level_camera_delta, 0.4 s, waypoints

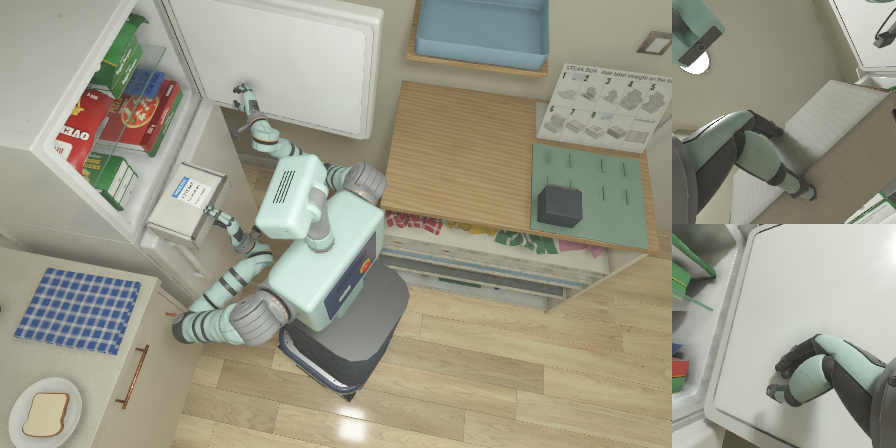R -327 1053 966, -65 45 61, 19 -69 70, 19, tips 12 23 104, 18 56 105, 3 55 105. L -373 1099 569, -88 -25 40, -25 97 6, 66, tips 13 6 105, 16 -72 108, 3 -74 107. Base. Camera 2250, -1 90 44, 100 1 0

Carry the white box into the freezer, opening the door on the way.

R502501515500501500502t500500500i500500499m500503500 L500499500501500501485t501466501i499513500m501510499 B500500500
